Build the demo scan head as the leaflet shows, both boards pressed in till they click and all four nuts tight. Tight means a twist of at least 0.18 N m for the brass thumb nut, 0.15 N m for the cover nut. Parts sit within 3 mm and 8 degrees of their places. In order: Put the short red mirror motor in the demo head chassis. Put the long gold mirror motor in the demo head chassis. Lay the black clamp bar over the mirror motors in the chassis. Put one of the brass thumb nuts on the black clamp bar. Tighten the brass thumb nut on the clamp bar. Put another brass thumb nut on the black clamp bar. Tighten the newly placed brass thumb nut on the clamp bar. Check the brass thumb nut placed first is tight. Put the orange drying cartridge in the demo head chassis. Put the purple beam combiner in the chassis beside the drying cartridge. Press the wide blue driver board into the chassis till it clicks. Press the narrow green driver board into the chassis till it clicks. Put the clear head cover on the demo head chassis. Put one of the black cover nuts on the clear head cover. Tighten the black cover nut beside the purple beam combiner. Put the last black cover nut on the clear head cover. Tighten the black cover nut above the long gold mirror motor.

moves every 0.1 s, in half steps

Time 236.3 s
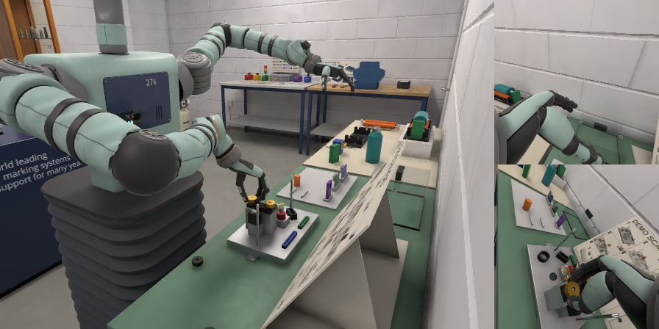C521 R502593428499600501600501502016t506526603i521552606m506556606e464541355 L574535502511564424401500485081t513509604i518414605m504412605e478492557

R497496499497590499500t514526489m500485493
R497494503497552499500t515526489i496482493m500489495
Rt515525489m500493497
hold
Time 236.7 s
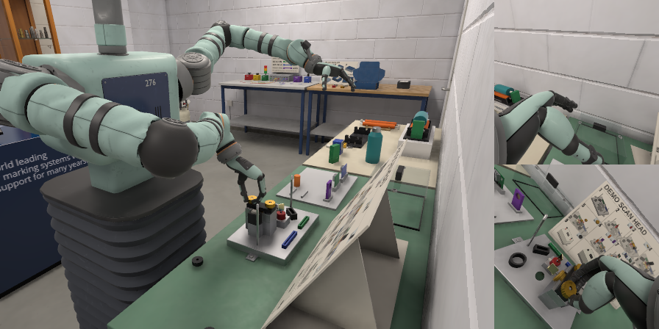C521 R503593427500600500588500452011t505528603i520553606m505549603e469539365 L573534501511564424401500485081t513509604i518414605m504412605e477492557

Rt517525489i497481492
Rt514524490i497482493m499492496
Rt509512497i497491497m499496498
Rt499500500i498501500m500501500
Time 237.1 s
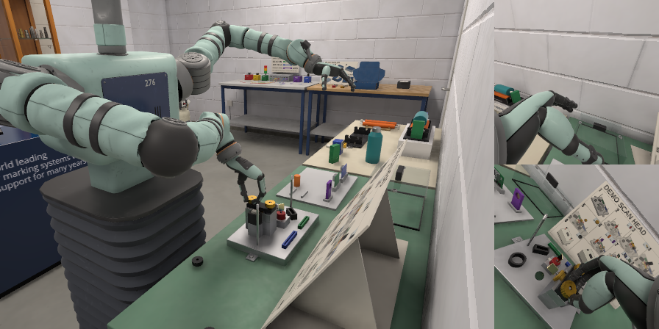C521 R503593427500600500588500452011t505528603i522553606m505549604e469538366 L573534501511564424401500485081t513509604i518414605m504412605e478492557

Rt500499500i499501500
Rt501499500i499502500m501501500
Rt502498500i499502500m500501500
Rt503497500i499503500m500502500
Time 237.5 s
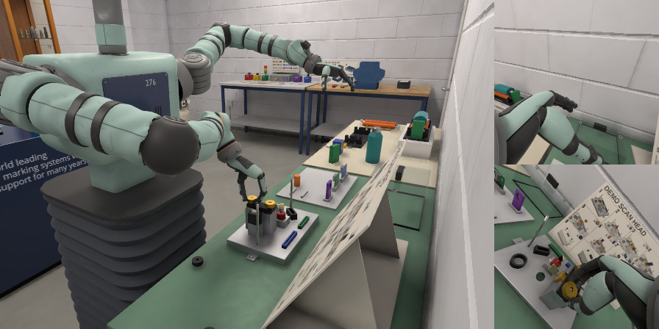C521 R503593427500600500587500452017t503525603i520556606m505553604e470538366 L573535501511564424401500485081t513509604i518414605m504412605e478492557

Rt506491501i500508500m500509500
Rt509489501i500507499m500512500
Rt507492501m500511500
Rt504497501m500504501
